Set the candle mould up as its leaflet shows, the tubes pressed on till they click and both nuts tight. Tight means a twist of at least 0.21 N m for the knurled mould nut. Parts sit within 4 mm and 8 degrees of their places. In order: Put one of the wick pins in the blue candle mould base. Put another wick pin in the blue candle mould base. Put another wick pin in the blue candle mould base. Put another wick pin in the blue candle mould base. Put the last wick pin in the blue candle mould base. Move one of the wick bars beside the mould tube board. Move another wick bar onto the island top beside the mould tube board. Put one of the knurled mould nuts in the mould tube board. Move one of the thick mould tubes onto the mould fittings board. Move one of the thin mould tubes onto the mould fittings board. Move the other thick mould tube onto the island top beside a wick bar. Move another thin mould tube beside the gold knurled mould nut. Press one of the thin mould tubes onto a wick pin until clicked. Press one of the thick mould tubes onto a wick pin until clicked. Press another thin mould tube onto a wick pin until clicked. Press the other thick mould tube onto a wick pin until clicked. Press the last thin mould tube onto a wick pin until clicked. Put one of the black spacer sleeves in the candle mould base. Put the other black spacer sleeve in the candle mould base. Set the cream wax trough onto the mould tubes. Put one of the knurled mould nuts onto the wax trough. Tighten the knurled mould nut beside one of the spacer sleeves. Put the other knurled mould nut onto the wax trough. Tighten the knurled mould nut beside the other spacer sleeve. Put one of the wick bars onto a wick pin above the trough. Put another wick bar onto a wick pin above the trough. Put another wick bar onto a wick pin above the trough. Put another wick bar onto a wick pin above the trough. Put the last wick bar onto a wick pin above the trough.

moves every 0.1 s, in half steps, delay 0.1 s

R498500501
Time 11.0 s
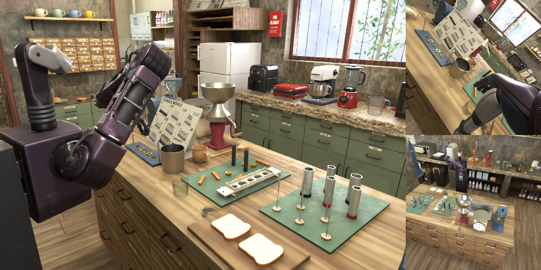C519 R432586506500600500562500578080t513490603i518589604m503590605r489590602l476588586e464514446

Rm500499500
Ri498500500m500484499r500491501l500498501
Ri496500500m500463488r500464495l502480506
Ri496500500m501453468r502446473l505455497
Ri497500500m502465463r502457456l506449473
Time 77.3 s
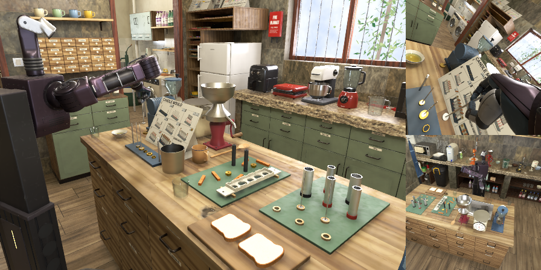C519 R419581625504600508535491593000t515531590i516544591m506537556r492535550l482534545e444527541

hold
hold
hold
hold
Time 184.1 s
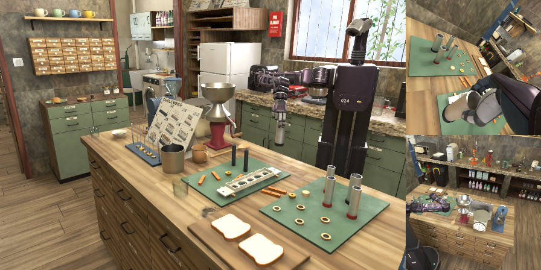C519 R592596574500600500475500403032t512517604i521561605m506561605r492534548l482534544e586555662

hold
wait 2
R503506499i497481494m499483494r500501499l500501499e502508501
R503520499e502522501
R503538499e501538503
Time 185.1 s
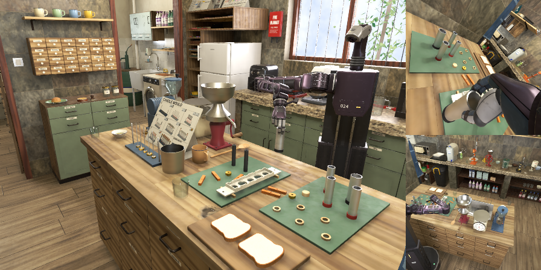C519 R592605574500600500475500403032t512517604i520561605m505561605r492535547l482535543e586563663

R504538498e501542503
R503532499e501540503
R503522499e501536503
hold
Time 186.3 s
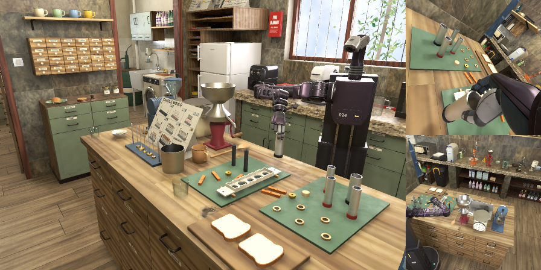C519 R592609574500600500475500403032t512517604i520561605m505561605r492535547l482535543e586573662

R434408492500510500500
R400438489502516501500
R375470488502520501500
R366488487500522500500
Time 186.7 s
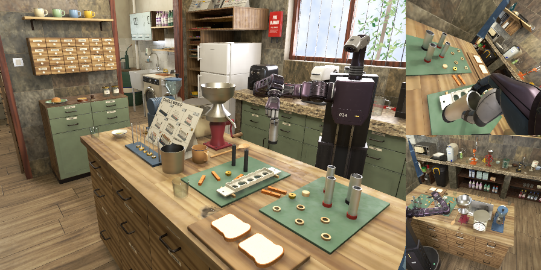C519 R581592573500600500469500405032t512517604i520561605m505561605r492535547l482535543e584569658

R365498486500522500500
R365500486501522503500
R365500486501522503500
R365502489501524503500
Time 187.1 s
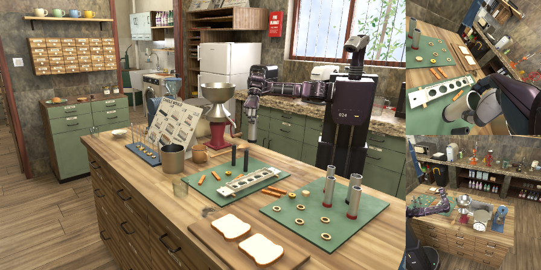C519 R554590570501600500456501410032t512517604i520561605m505561605r492535547l482535543e581566653

R364506488501524503500
R368516488500522504500e485470429
R389550489500518504500
R416582495500514504500
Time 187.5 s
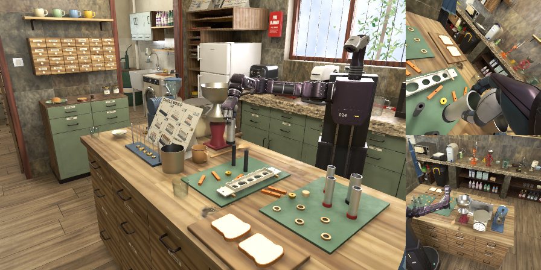C519 R528592568502600500444501417032t512517604i520561605m505561605r492535547l482535543e578561641

R452616498501510503500
R481624500t502534487r499501500
R498616503
R502594504
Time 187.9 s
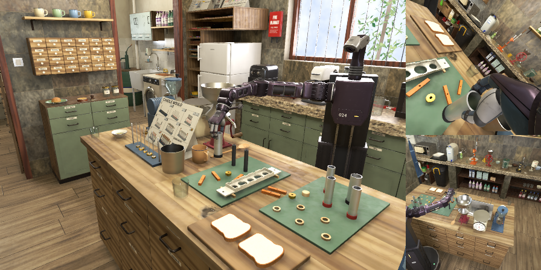C519 R516611567501600500438501421032t512517604i520561605m505561605r492535547l482535543e576564633

R503564502
R504540500
R504518500
hold
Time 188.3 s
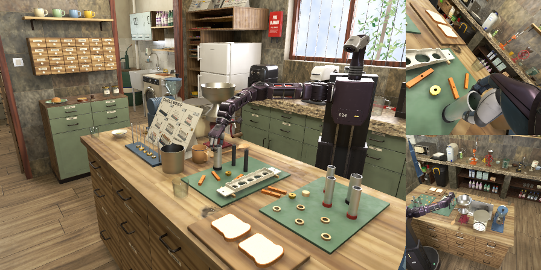C519 R516625567501600500438500422032t510517604i520561605m505561605r491536547l482535543e576568632

hold
Rt505534487
hold
hold
R504498500
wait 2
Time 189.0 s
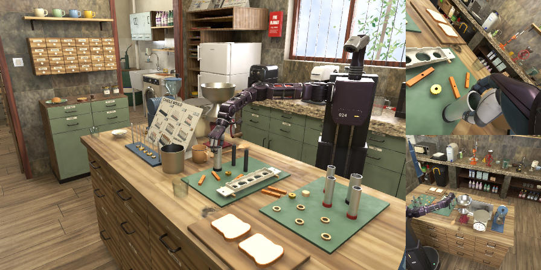C519 R516626567500600500438500422032t510517604i520561605m505561605r491536547l482535543e576568632

Rt504527492i498486497m500487496
R504496500t501509498i499495499m500495499
Rt500499500i500501500m500501500
R504490500t499497500i500503500m500503500
R502464501t500496500i500505500m500505500
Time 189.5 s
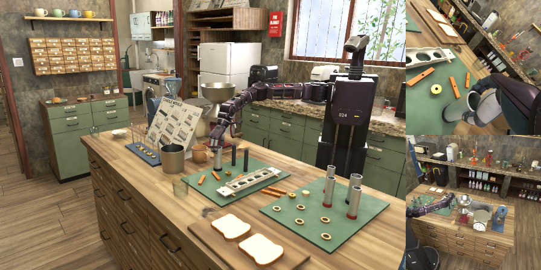C519 R517626567500600500438500421034t511515604i520562605m505562606r491536547l482535543e576568633

R508436498t501496500i500506500m500505500r500500501l500500502
R535418486500496500500t502498500i500502500m500501500r500498505l500499503
R567420469502492501500t502500500i500499500r500499504l501498505e506476525
R598448453502486501500t501502500l500499503e504482519
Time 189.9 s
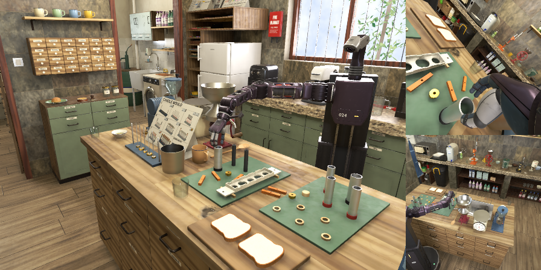C519 R518616567500600500439500421044t511511604i520568605m505567606r491535549l481534544e577566635

R620482443500484500500r501499503l500500503
R631504438501482498500
R632508436501482498500r500499503
R632508436501482498500l501499502
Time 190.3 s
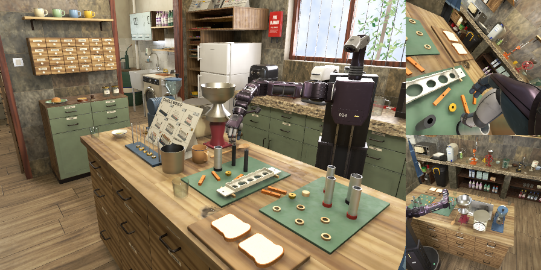C519 R539610556499600500446500416040t512513604i520566605m505566606r492534553l481533548e577563638

R632510436498482499500
R634508437498482499500e497486460
R634508437499482497500e497482444
R631506438501484498500e499480433
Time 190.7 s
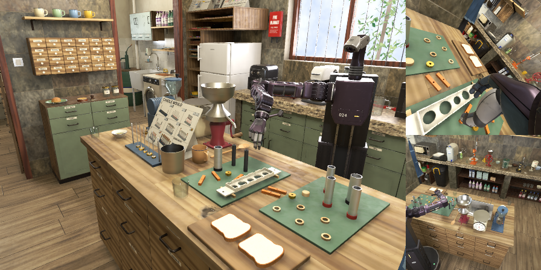C519 R564612544499600500457500410040t512513604i520566605m505566606r491533555l482532550e576562632

R631508438501484498500e502484426
R632508436500482500500e506486414
R632508436500482500500e513490404
R631506438500482500500e519490401
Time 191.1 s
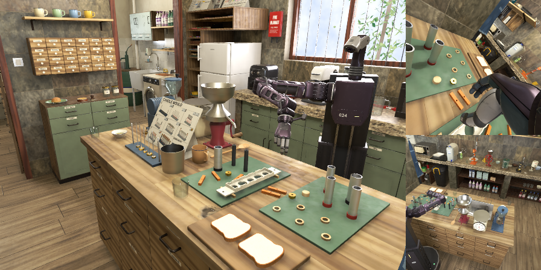C519 R589613532500600500467500406040t512513604i520566605m505566606r491533555l482532550e577559617

R630508440500482500500e528488399
R626506442498482499500
R619506445498484499500
R597504455498488499500
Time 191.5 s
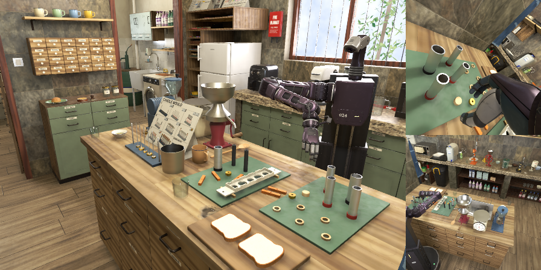C519 R614615519499600501479500402040t512513604i520566605m505566606r491533555l482532550e582556597

R571504466500492500500
R539502482
R518500495500498500500
hold
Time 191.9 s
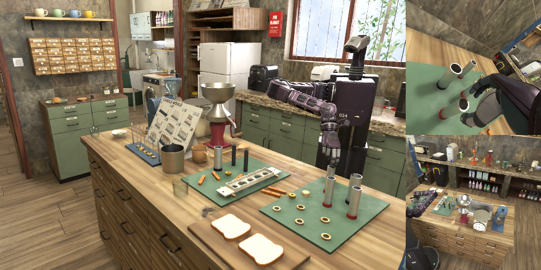C519 R629616512499600501485501401040t512513604i520566605m505566606r491533555l482532550e588557584

R504498500
hold
hold
hold
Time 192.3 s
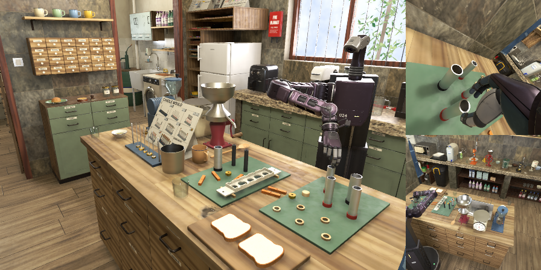C519 R629616512499600501485500401040t512513604i520566605m505566606r491533555l482532550e588557584

hold
hold
hold
R500520500498500499500
R498542499e499518497
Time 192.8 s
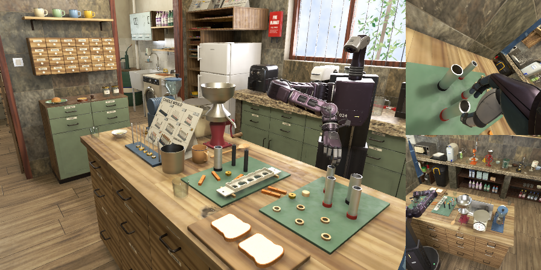C519 R629616512500600500485500401040t512513604i520566605m505566606r491533555l482532550e588557584

R498554499e501524494
R501546498e501524494
R504530500
hold
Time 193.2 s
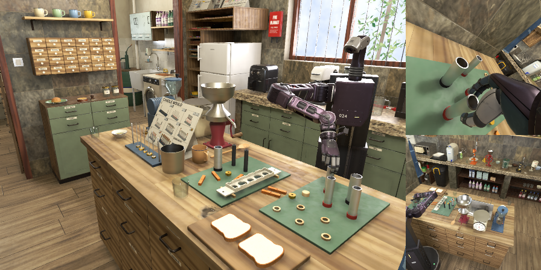C519 R629625511500600500485500401040t512513604i520566605m505566606r491533555l482532550e588561583

hold
hold
Rt500505500i500495500m500494500
hold
Ri500495500m501494500
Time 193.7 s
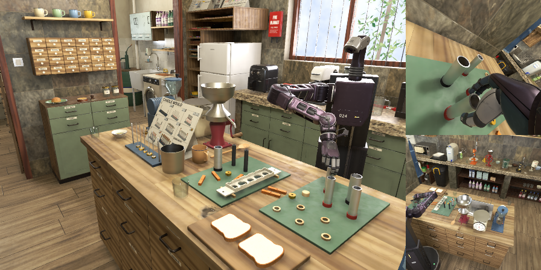C519 R629626511500600500485500401038t513514604i520565605m505565606r491533555l482532550e588562583

Rt500504500i500495500m501494499
Rt500504500i500495500m500494500
Rt500504500i500495500m500494500
R502500501t500499500i500494500m499500500
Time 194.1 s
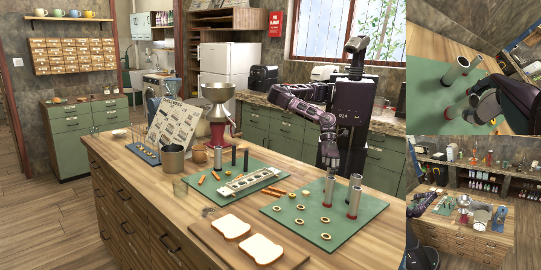C519 R629626511500600500485500401026t513518604i520558605m506557606r491533555l482532550e588562583

Rt500502500i500499500m500498499
R502500501t501516496i499494498m500492497r500501499l500501499
Rt503527492i498490496m500487495r500500498l501500498
Rt503526491i498488496r500500497l501500498
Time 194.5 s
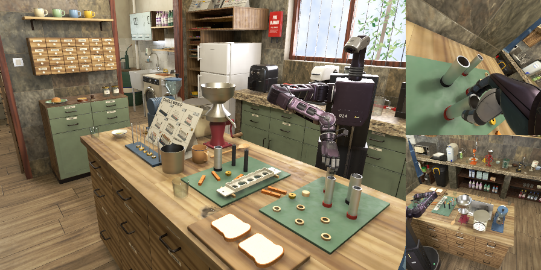C519 R629626511500600500485500401024t513519605i520555606m505556605r491534555l482533550e588562583

Rt502526491i498488496m499487494l501500498
Rr500500498l500500498
Rm499486494r500500498l500500498
Rr500500498l500500498
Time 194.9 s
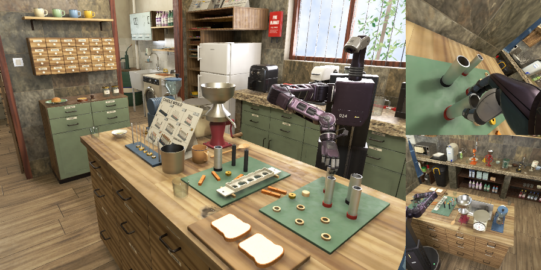C519 R629626511500600500485500401022t513521604i520555605m505555605r492533552l483533547e588563583

hold
R502480501r500500498l500501498
R502450501
R480426506
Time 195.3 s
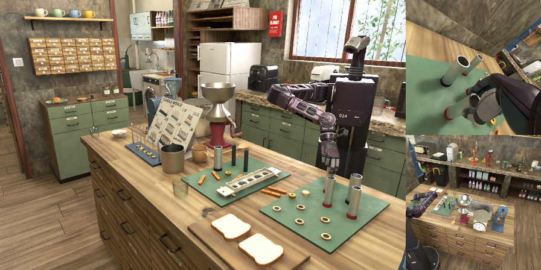C519 R629625511500600500485500401022t513521604i520555605m504555605r492533550l482533545e588562583

R442422513500502500500r500501499l500501498
R405440520500504500500t502528489i498486495m500485493r500501499e467470571
R378468525500506500500t503531487i498484494m500484492e464488579
R365490527500506500500t503534485i498482493m500482491r500501499e467504579
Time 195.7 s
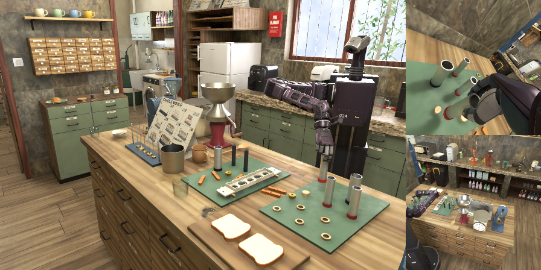C519 R619612513500600500484500401021t513521604i520555605m504555605r492534548l482534543e584556592

R364500525500506500500e473510573
R363500527501506503500
R365498527501508503500i497483494r500501499
R364498528500508500500
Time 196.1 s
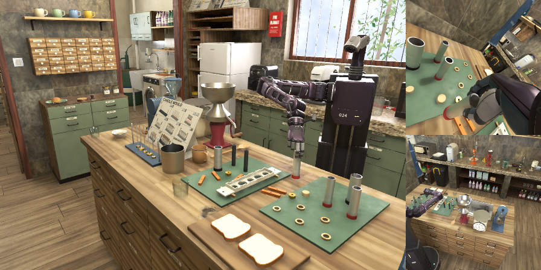C519 R592611518500600500480500402021t512521604i521554605m505555605r492535547l482535543e579557606

R363498527500508500500
R363500527499506502500
R364500525501506503500
R363500527501506503500e501510491
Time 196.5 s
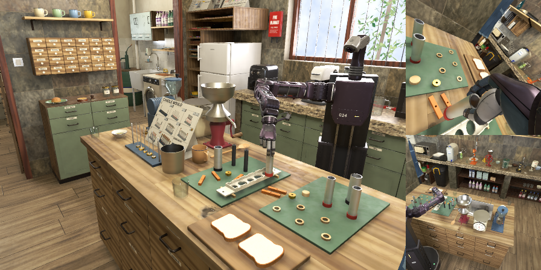C519 R565611524501600500475500403021t511521604i522554605m505555605r492536547l482535543e577560613

R363498527499506502500t506534485r499501500
R378500525499506502500
R403508519
R422514515501504503500
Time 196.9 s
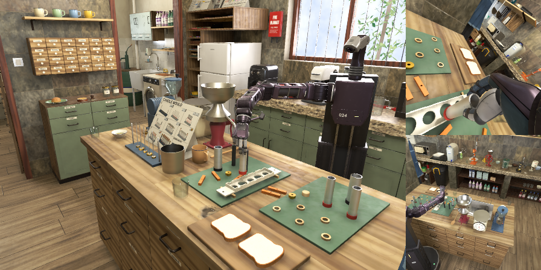C519 R538611529501600500471500404021t512521604i522554605m505555605r491536547l482535543e578563609

R434520511501504503500
R457542508
R481566504
R498564503
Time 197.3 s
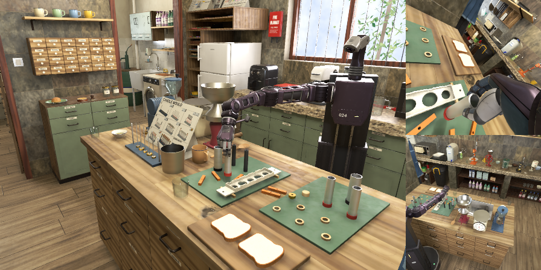C519 R524616532501600500469500405021t513521604i522554605m505555605r491536547l482535543e581569596

R503542502
R506518501
hold
hold
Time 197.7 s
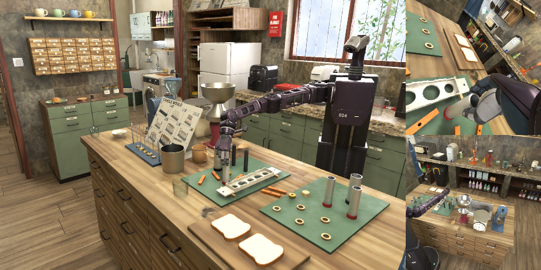C519 R523626532500600500469500405021t513521604i522554605m505555605r491536547l482535543e584575591

Rt505534485i496482493m499482492
hold
hold
R503496502
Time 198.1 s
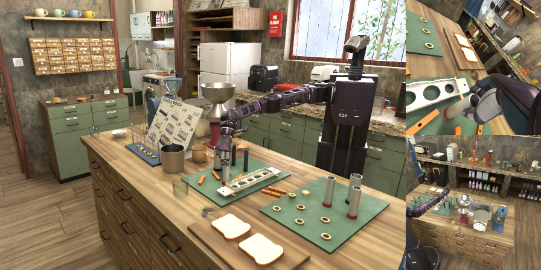C519 R524626532500600500469500405020t513521604i521554605m503554605r491536547l482535543e584575591

hold
R506496501
hold
hold
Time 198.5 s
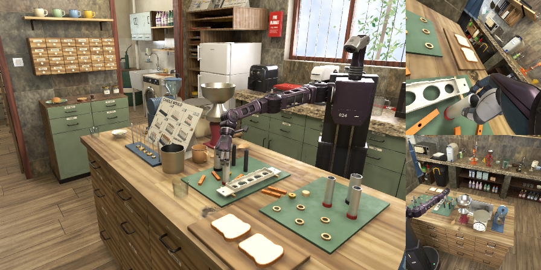C519 R524626532500600500469500405020t515521604i521554605m502553605r491536547l482535543e584575591

hold
R503496502t502534484
Rt500518495i497490497m502491497
Rt500499500i500499500m500499500
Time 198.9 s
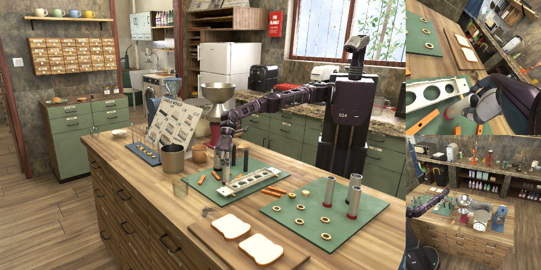C519 R524626532500600500469500405020t514521604i521554605m502553605r491536547l482535543e583575592

R506494501t500498500i500502500m499502500
R506492501t500497500i501504500m499504500
R503478502t500492500i500511500m500511500r500500501l500500501
R503456502t499487500i499515500m502516500r500500503l500499504
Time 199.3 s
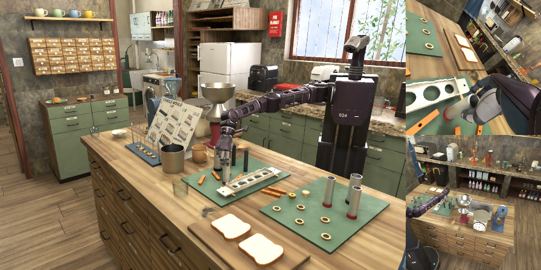C519 R524625532500600500469500405025t514518605i521557606m501555605r491536547l482535543e583574593

R515432498t499491500i499511500m503513500r500499503
R539420491500498500500r500498506
R564428484t499500500m502502500r500499503l501499503e479444564
R597456473500496500500r500500503
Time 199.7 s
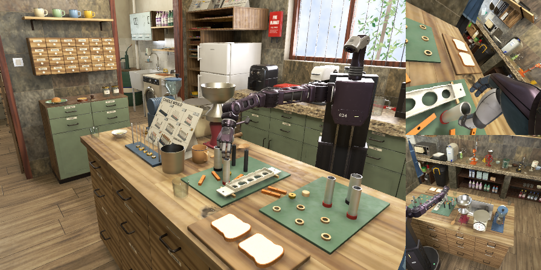C519 R528613530500600500470500405051t513507605i521570606m504571606r491535552l481534547e579565602

R621486465i499500500r500500502l501499502
R631502460501494498500
R630506459499494497500l500500501
R631506457498494499500r500499501e503482495
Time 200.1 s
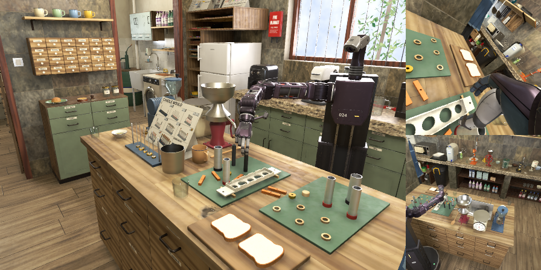C519 R546609525499600500471500404050t513508605i520570606m505571606r491535554l482532549e578561608

R633506458498494499500l500500501e506480483
R631504460500494500500e510480469
R631506460501494498500e513488461
R630506459501494498500e517486454
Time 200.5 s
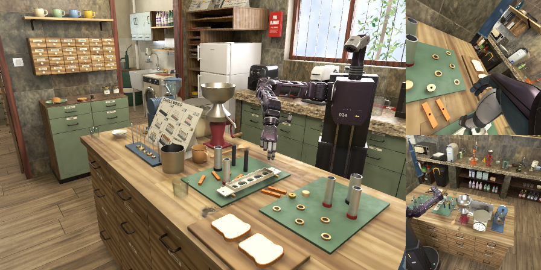C519 R571611516499600500475500403050t513508605i520570606m505571606r491534555l482532550e579557605

R627506459
R629506460500496500500
R629506460498494499500
R629504460498494499500e537494429
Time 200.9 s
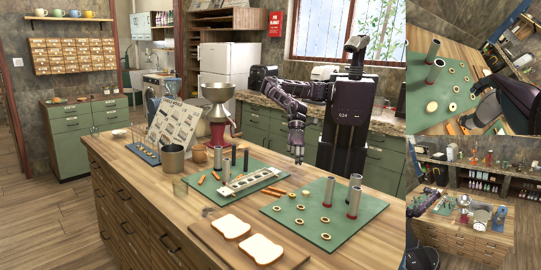C519 R596612508500600500478500402050t513508605i520570606m505571606r491534555l482532550e583555595

R629506460500494500500e544494426
R629506460500494500500e552492424
R626506461
R620504462500496500500
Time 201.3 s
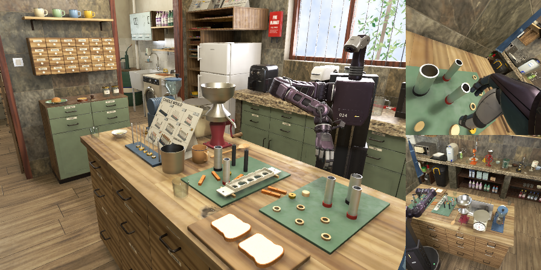C519 R620614500500600500482500402050t513508605i520570606m505571606r491534555l482532550e591554580

R608504466500496500500
R584502475
R557502484
R531500491498498499500e520496484
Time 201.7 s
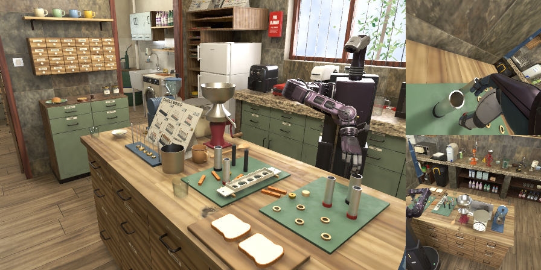C519 R641615493500600500485500401050t513508605i520570606m505571606r491534555l482532550e603555568

hold
R504498500
hold
hold
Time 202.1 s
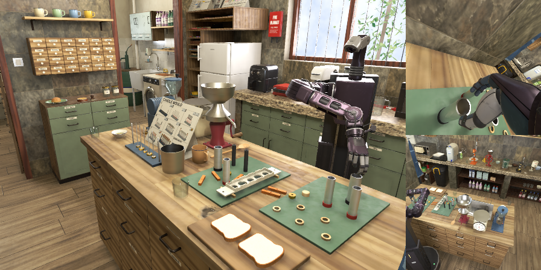C519 R644615492500600500486500401050t513508605i520570606m505571606r491534555l482532550e605554566

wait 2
R503500502
hold
R502518501
R500540500
R500554500502500501500
R503554499
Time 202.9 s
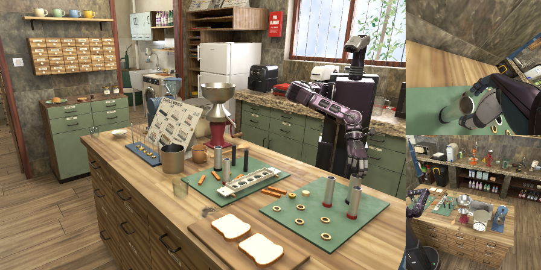C519 R644620492500600500485500401050t513508605i520570606m505571606r491534555l482532550e605556565

R503536499
hold
hold
R503498502
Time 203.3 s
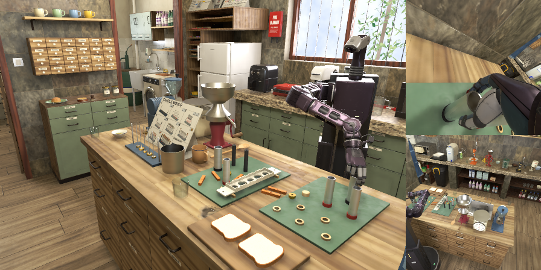C519 R644626491500600501486500401050t513508605i520570606m505571606r491534555l482532550e605561564

hold
hold
hold
R502500501
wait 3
Rt500504500i500496500m500495500
hold
Rt500504500i500496500m500495500
Rt500504500i500495500m500494500
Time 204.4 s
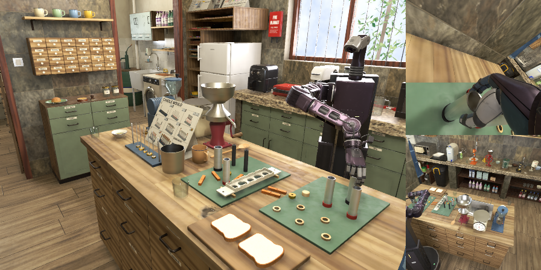C519 R644626491500600500485500401043t513511605i520567606m505567606r491534555l482532550e605561564

Rt500504500i500495500m500494500
Rt500504500i500494500m500494500
Rt500499500i500494500m500499500
Rt500504499i500498499m500497499
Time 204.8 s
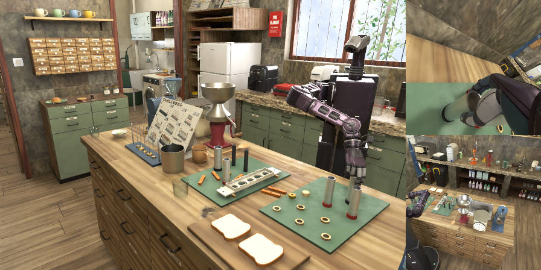C519 R644626491500600500485500401036t513513605i520562606m505562606r491534555l482532550e605561564

Rt501519496i499492498m500491497r500500498l501501499
Rt503532490i499487496m500486494l501500498
Rt503536487i498483495m500483493r500500497
Rl501500498
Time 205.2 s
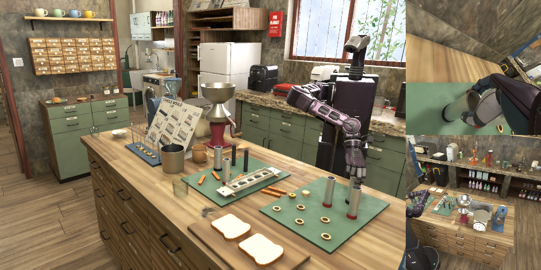C519 R644626491500600500485500401033t513515604i520561605m505560605r491534554l482533549e605561564

Ri498481494m499482493r500500498l501500498
Rr500500498
Rt503535487r500500498l500500498
R502496501
R503474502t503529491i498484496m500485495r500500498l500500498
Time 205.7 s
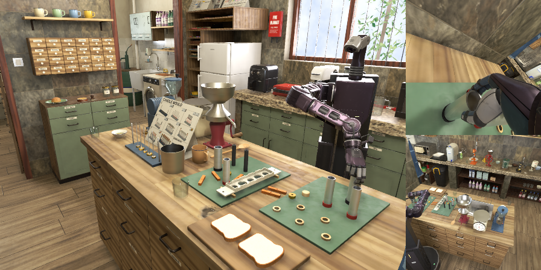C519 R644626491500600500486500401032t513516604i520561605m505560605r492533551l483533546e605561564

R503442502t503525493i498487497m500487496r500501498e497462508
R503404502l500501498e497442512
R502378501t502527492i498485496m500486495r500501498e499430516
R489368503t502530490i498483495m500485494e494430525
